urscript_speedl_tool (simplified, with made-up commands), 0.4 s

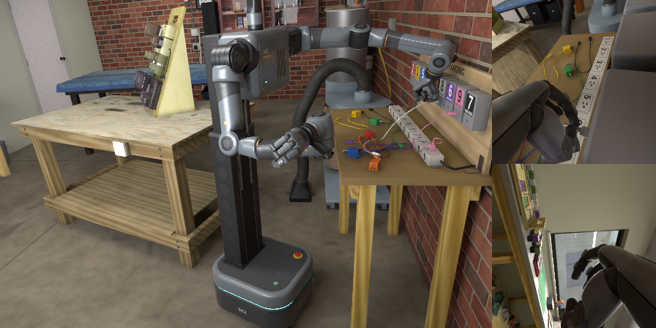R 40 383 882, -85 49 -21, -5 -47 -88, 16, tips 17 24 107, 26 69 109, 6 44 75, -13 40 67. L 752 410 1491, 33 94 0, 54 -19 -82, 0, tips 15 -39 107, 24 -49 109, 6 -45 63, -14 -43 56. Base. Camera 1438, -3 39 92, 100 8 0

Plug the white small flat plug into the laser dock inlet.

right: speedl(in_tool([0.000, 0.000, 0.000, 0.00, 0.00, 0.00]), a=5)
right: rq_move(213)
right: set_thumb([0.000, 0.000, 0.000])
right: set_index([0.000, 0.000, 0.000])
right: set_middle([0.000, 0.000, 0.000])
right: set_ring([0.000, 0.000, 0.000])
left: speedl(in_tool([0.007, 0.008, 0.003, 0.00, 0.00, 0.00]), a=5)
left: rq_move(255)
left: set_thumb([0.003, -0.011, -0.008])
left: set_index([0.000, 0.008, -0.009])
left: set_middle([0.000, 0.000, 0.000])
left: set_ring([0.000, 0.000, 0.000])
set_base([0.000, 0.000, 0.000])
